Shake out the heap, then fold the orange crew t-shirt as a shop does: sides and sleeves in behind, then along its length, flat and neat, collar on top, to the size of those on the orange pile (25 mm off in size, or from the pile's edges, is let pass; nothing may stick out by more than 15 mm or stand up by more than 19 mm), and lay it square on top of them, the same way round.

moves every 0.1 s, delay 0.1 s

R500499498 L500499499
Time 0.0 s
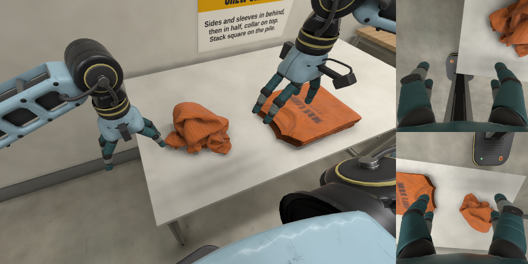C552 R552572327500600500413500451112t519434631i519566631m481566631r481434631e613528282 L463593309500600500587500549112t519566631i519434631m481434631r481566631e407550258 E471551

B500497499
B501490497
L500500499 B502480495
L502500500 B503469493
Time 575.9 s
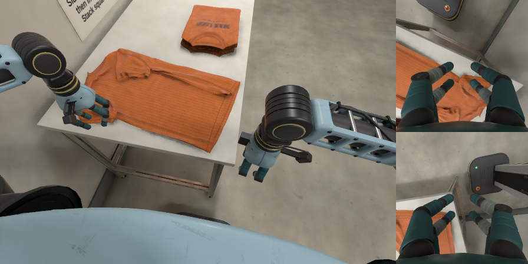C561 R537612289500600500464500407027t519478631i519522631m481521631r481479631e609568268 L425612323500600499403500477029t519523631i519477631m481477631r481523631e378546263 E512560

B525558499
B523556500
B521551500
B518543500
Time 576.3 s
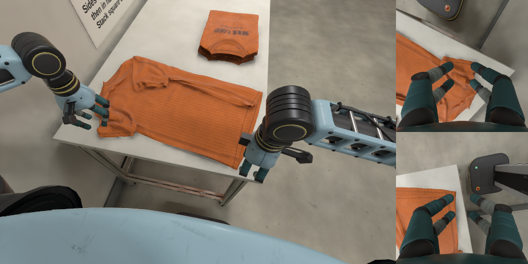C561 R537612289500600500464500407027t519478631i519522631m481521631r481479631e610568267 L426612322500600499403500477029t519523631i519477631m481477631r481523631e379546262 E512560

B514532500
B509520500
hold
hold
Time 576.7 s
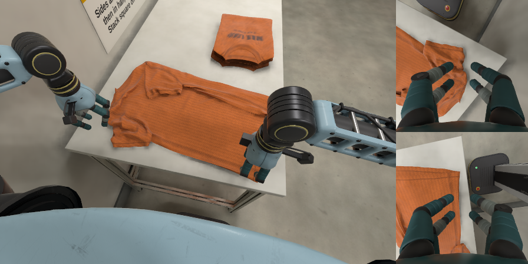C561 R538612288500600499464500407027t519478631i519522631m481521631r481479631e612568266 L427612322500600499403500477029t519523631i519477631m481477631r481523631e381545262 E512560

hold
hold
hold
hold
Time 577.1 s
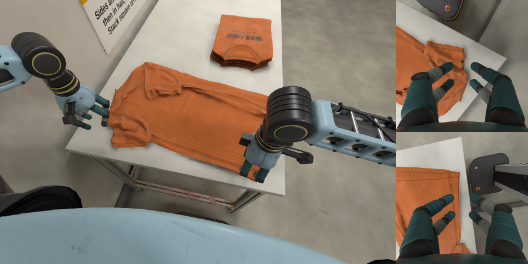C561 R537612289500600500464500407027t519478631i519522631m481521631r481479631e609568268 L425611323500600500403500477029t519523631i519477631m481477631r481523631e378546263 E512560

hold
hold
R502501498 L501500498
R503506500 L501505499
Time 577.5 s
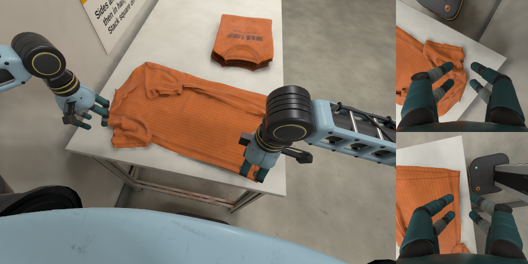C561 R537612289500600500464500407027t519478631i519522631m481521631r481479631e610568267 L426612322500600499403500477029t519523631i519477631m481477631r481523631e379546263 E512560

R504513503 L501513500
R507522505 L502522500
R509530505 L503530500
R510535505 L503534500
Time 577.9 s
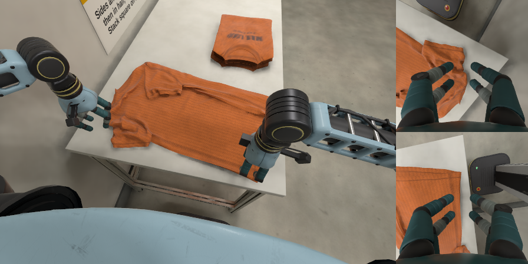C561 R538615290500600499464499407027t519478631i519522631m481521631r481479631e611569266 L426615323500600499403500477029t519523631i519477631m481477631r481523631e379546264 E512560

R510537505 L503536499
R508538504 L503537499
R506538502501501500500 L502537499501500500500
R503538501 L501538499
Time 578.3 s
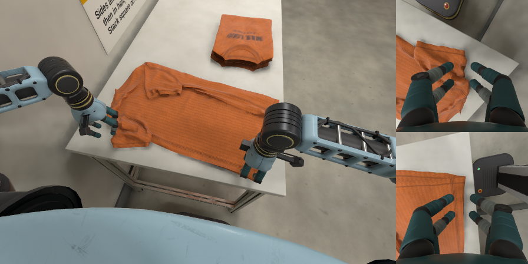C561 R541627292500600499464499407027t519478631i519522631m481521631r481479631e612573263 L426627323500600499403500477029t519523631i519477631m481477631r481523631e380549267 E512560

R502537499 L500537499
R501532499 L501532499
R501525499 L501524499
R500515499 L500515498
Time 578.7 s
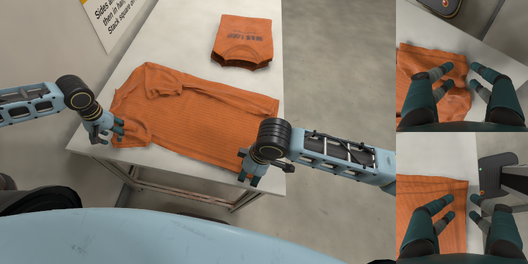C561 R542640292500600500464500407027t519478631i519522631m481521631r481479631e611577260 L427640323500600499403500477029t519523631i519477631m481477631r481523631e381553270 E512560

R500507499
hold
hold
L501499499
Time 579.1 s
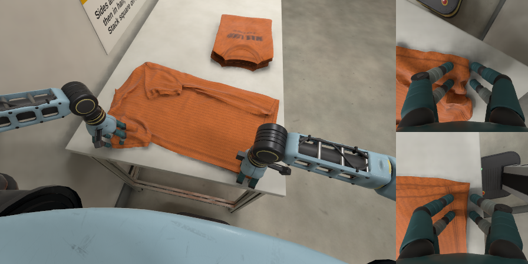C561 R542644292500600500464500407027t519478631i519522631m481521631r481479631e611578260 L427644323500600500403500477029t519523631i519477631m481477631r481523631e382554271 E512560

hold
R501500498t500504500i500495500m500495500r500506500 Lt500496500i500505500m500504500r500495500
R500501498 L499499499
R500502497t500504500m500495500r500506500 L498499499t500496500m500504500
R499502497t500504500i500495500m500495500r500506500 L497499498t500496500i500505500m500504500r500495500
R500502496t500504500i500495500m500495500r500506500 L498500498t500496500i500504500m500504500
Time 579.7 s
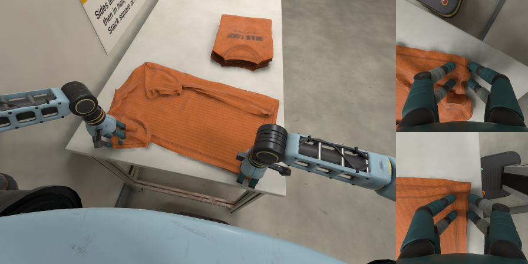C561 R542644292500600500464500407019t519482631i519518631m481517631r481483631e611579260 L426644323500600500403500477021t519519631i519482631m481480631r481519631e382554271 E512560

Rt500504500m500495500r500506500 L498501498t500496500i500504500m500504500r500495500
R500502497t500504500i500495500m500495500r500506500 L498502499t500496500i500505500m500504500r500495500
R500502497t500504500i500495500m500495500r500506500 L498502499t500496500m500504500
Rt500505500i500495500m500495500r500506500 L498502499t500496500i500505500m500504500r500495500
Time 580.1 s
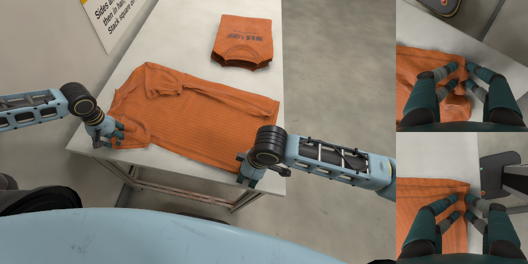C561 R542644292500600501464500407010t519486631i519513631m481512631r481488632e611579260 L426644323500600500403500477012t519514631i519486631m481484631r481514631e382554270 E512560

R500502497t500505500i500495500m500495500r500506500 L498503498t500496500i500504500m500504500r500495500
R500502497t500505500i500495500m500494499r500506499 Lt500496500i500504500m500504500r500495500
Rt500505500i500495500m500493499r500501499 L499502499t500496500i500504500m500504500r500495500
Rt500506500i500494500m500493499 L499501499t500495500m500501500r500495500
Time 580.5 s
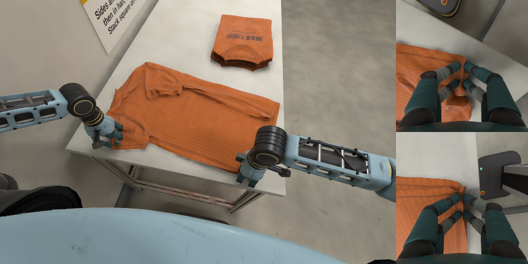C561 R541644291500600501464500407001t519491631i519509631m481509632r481492632e611579260 L425644323500600500403500477003t519510631i519491631m481489631r481509631e381554270 E512560

Rt500502499i500493499m500493499 Lt500495500i500499501m500498501r500495500
Rt500506497i500491496m500492496r500510496 Lt500494499r500494499
Rt500515492i500479488m500480489r500523489 L500502499t500498499i500501499m500501500
Rt500522488i500469480m500471481r500533481 Lt500490495i500514494m500513495r500487493
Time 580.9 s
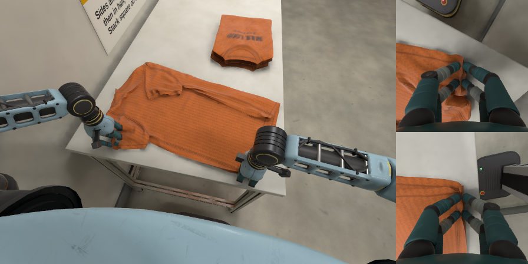C561 R541644291500600500464500407000t519491632i519507632m481506632r481490632e611579260 L425644323500600500403500477001t519507632i519490632m481488631r481505632e381554271 E512560

Rt500524486i500467477m500468478r500534478 Lt500483491i500525487m500524488r500477486
Lt500478487i500532480m500531481r500469478
hold
Rt500524487i500467478
R500501499 L500501498
R500499500 L499497493500501500500
R499495501500501500500 L498490487
R498489502 L497481482500501501500
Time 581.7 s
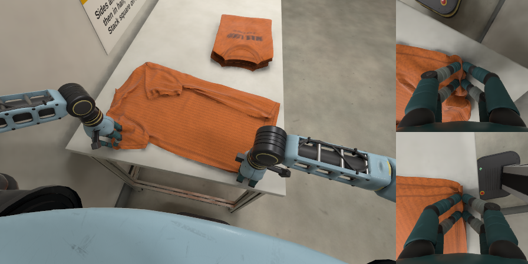C561 R541644291500600500464500407000t519491632i519507632m481506632r481492632e611579260 L425644322500600500403500477000t519507632i519491631m481489631r481505631e381554270 E512560

R498484502500502500500 L498473482500499501500
R500481504 L501468490500494501500
R503480506 L503465501500487500500
R505481508 L506464512500482500500
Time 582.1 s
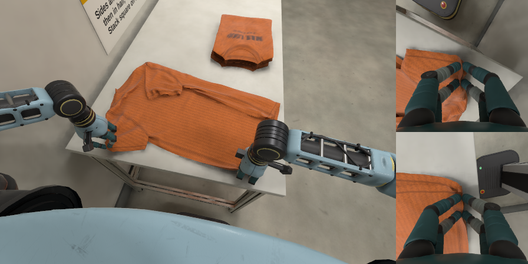C561 R541639292500600500462500408000t519491632i519507632m481506632r481492632e611578261 L424635317499600500403499474000t519507631i519491631m481489631r481505631e379548265 E512560

R506482510 L508464520500480500500
R507484511 L510467523500479500500
R507487511 L510470525500479500500
R507490511 L511475525500479499500
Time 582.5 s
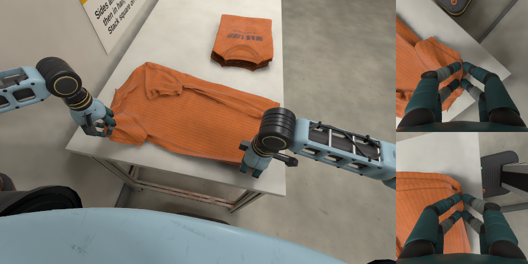C561 R543633296500600500462500408000t519491632i519507632m481506632r481492632e611575262 L426624323500600500412500453000t518507631i519491631m481489631r481504631e380548266 E512560

R506492510 L511478525501480499500
R506494510 L511480526502480499500
R506495510 L511482526502479500500
R506495511 L512483528502479500500
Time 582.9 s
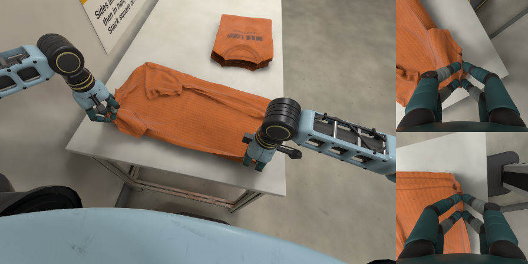C561 R545630299500600500462500408000t519491632i519507632m481506632r481492632e612573262 L430617332500600501425501434000t518507631i519491631m481489631r481504631e382551272 E512560

R506495511 L513485529502479500500
R506496511 L513486530502480500500
R505497510 L513488529502480500500
R505498510 L513491529503480499500
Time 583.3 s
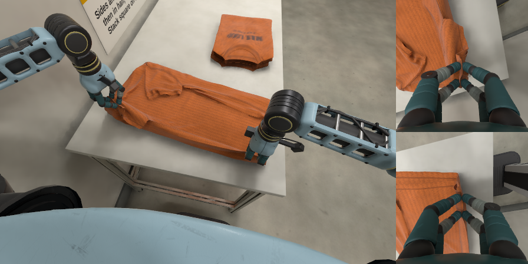C561 R546629303500600500462500408000t519491632i519507632m481506632r481492632e612572263 L434612342500600502443502418000t518507631i519491631m481489631r481504631e386554279 E512560

R505498510 L513493529503479499500
R506499510 L513497529503479499500e517506522
R506500511 L513499529503479499500e518504522
R506501511 L513502529504480499500
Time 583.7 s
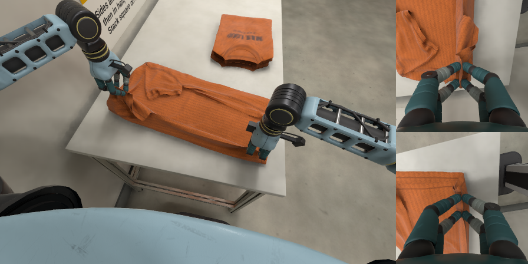C561 R548628307500600500462500408000t519491632i519507632m481506632r481492632e611572264 L438610352500600505464504407000t518507631i519491631m481489631r481504631e391557287 E512560

R505502511 L513504529504480498500
R505502510 L513507528504480498500
R505503510 L513509528505480498500
R505504510 L513511528505480498500
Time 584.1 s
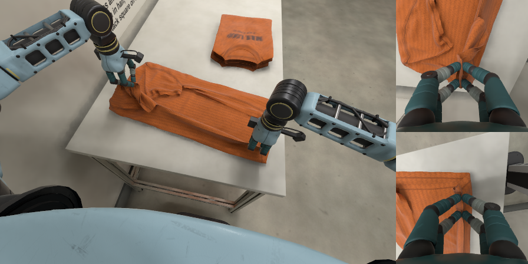C561 R549629311500600500462500408000t519491632i519507632m481506632r481492632e611571265 L442612362501600508487508401000t518507631i519491631m481489631r481504631e397559294 E512560

R505505511 L513513528505480498500
R505505510 L513514528504480498500
R505505510 L513515527504480498500
R504506509 L512516525505480497500
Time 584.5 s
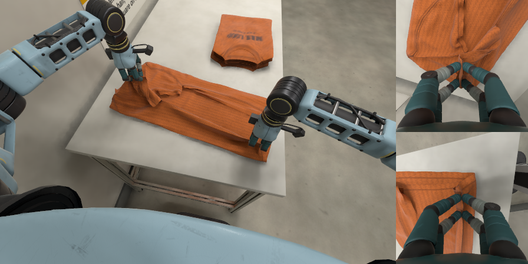C561 R551631315500600500462500408000t519491632i519507632m481506632r481492632e610572265 L446616372501599512510512401000t518507631i519491631m481489631r481504631e404562299 E512560

R504507509 L512519524505480497500
R503509508 L511523522506480496500
R503511508 L510528521506480496500
R503514508 L510533520506481496500
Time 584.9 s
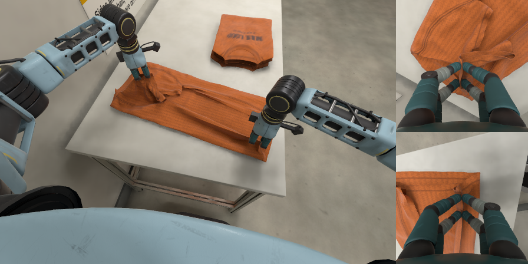C561 R552634318500600500462500408000t519491632i519507632m481506632r481492632e609572266 L450623381501599517533515407000t518507631i519491631m481489631r481504631e412565304 E512560

R503515507 L510536519505481496500
R502514506 L509533516505484497500
R502511504 L507527512504487498500
L504516506
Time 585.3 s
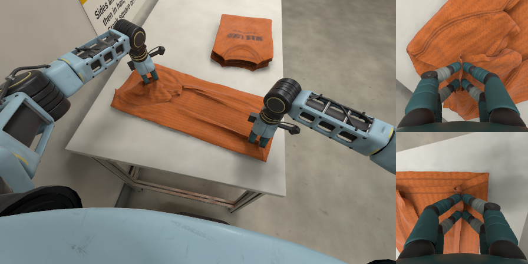C561 R553639320500600500462500408000t519491632i519507632m481506632r481492632e607574267 L453634387501598521552518417000t518507631i519491631m481489631r481504631e419570306 E512560

R500503500 L501508502
hold
R500500499
L500500499501500500500
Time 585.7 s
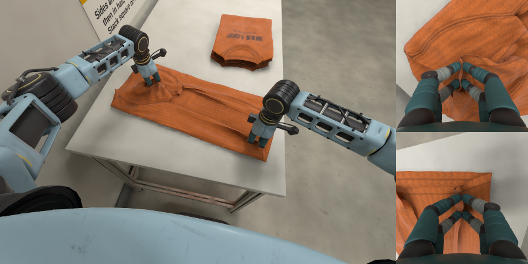C561 R553640321500600500462500408000t519491632i519507632m481506632r481492632e607575267 L453637389501597523556519419000t518507631i519491631m481489631r481504631e422571306 E512560

hold
hold
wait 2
R499499499 L499498498
hold
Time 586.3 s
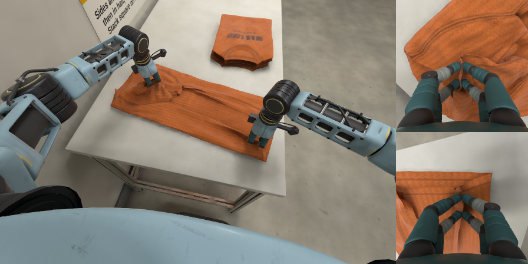C561 R553640321500600500462500408000t519491632i519507632m481506632r481492632e607575267 L453637389501597524556519420000t518507631i519491631m481489631r481504631e422572306 E512560

hold
hold
R500499499
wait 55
L502499501
R501500500 L504499503501499500500
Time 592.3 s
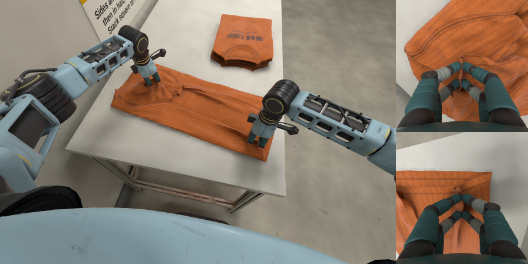C561 R553640321500600500462500408000t519492632i519507632m481506632r481492632e607574267 L453637389501597524556519420000t518507631i519491631m481489631r481504631e422571306 E512560

R501500501 L506499506503499500500
R502500502 L508499507504499499500
L509500509505500499500
R502500502500500499500 L509499509505500500500
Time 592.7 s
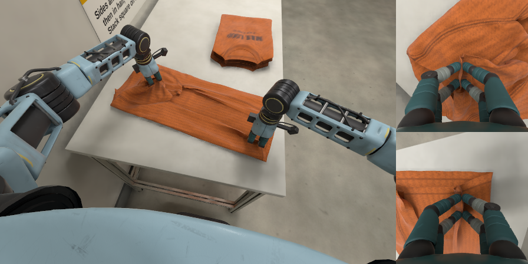C561 R553640321500600500462500408000t519492632i519507632m481506632r481492632e606574267 L455637391501597526557521420000t518507631i519491631m481489631r481504631e424572307 E512560

L508499508504500500500
R501500501 L507499506503500500500
hold
hold
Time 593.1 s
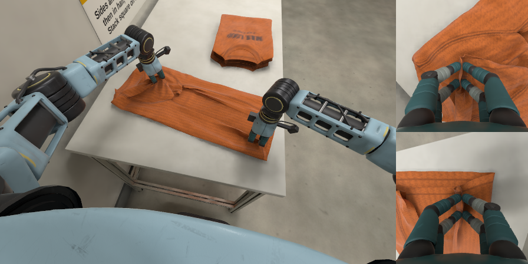C561 R553640322501600500462500408000t519492632i519507632m481506632r481492632e606574268 L457637394501595530557524421000t518507631i519491631m481489631r481504631e427572308 E512560

hold
hold
hold
hold
hold
hold
hold
hold
L500499499
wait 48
R500502499i500467478 L500501499r500470479
R500504499t500517491i500475484m500476485r500525485 L500504499t501485491i500524486m500523487r500478485
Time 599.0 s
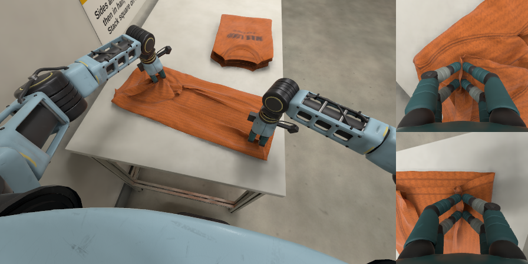C561 R553640322501600500462500408000t519492632i519507632m481506632r481492632e606574268 L458637394501595531557525421000t518507631i519491631m481489631r481504631e427572308 E512560

R500505499t500502497i500494495m500495495r500506495 L500505498t500500497i500506496m500507496r500497495
R500505499t500490499i500510499m500511499r500491499 L500505498t500511499i500491500m500493500r500513499
Rt500488500i500513499m500514499r500487500 Lt500513500i500488501m500489501r500516500
R500501500t500487501i500514500m500515500r500486501 L500501499t500513501i500486502m500487502r500516501
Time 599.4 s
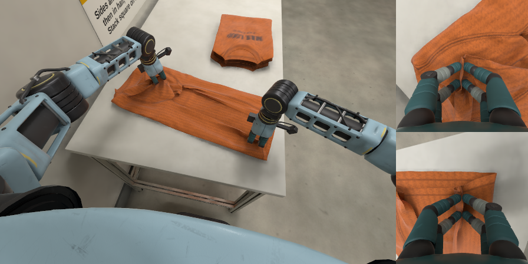C561 R553641322501600500462500408002t519490630i519508631m481508631r481491630e606575268 L458639394501595531557525422002t518510630i519491630m481490630r481508630e428572308 E512560

R502500502t500495500i500508500m500508500r500493500 L499499501t500506501i500493501m500493501r500508501
R503499505t500499500i500502500m500502500r500498500 L497499503t500501500m500498500r500502500
R505499509 L495499506
R505499512t500502499i500496499m500497499r500504499 L494499507
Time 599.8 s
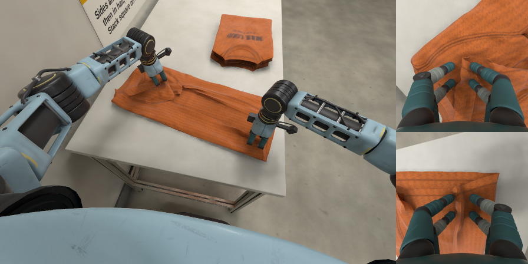C561 R554642323501600500462500408025t519479631i519521631m481521631r481479631e605575268 L458639395501595531557525421025t518521631i519480631m481479631r481521631e429572308 E512560

R506498513t500506498i500491497m500491497r500510497 L493497509
R506495513t500500501i500500501m500500501r500499500 L494494509
R506488512t500498501i500503501m500502501r500497501 L494487508
R505481510 L495480506
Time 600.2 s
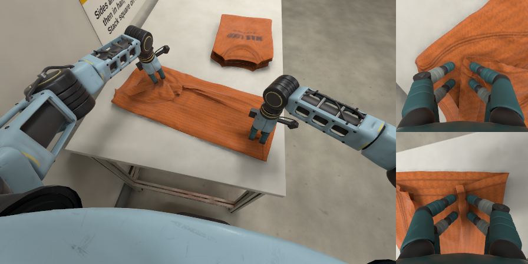C561 R556641328501600500462500408016t519483630i519515629m481516629r481485629e604575269 L455639398501595530557524421025t518521631i519480631m481480631r481520631e432571309 E512560

R503471506 L496470503
R501463502 L498463500e490484503
R499459497 L501459496
R497460493 L502460494
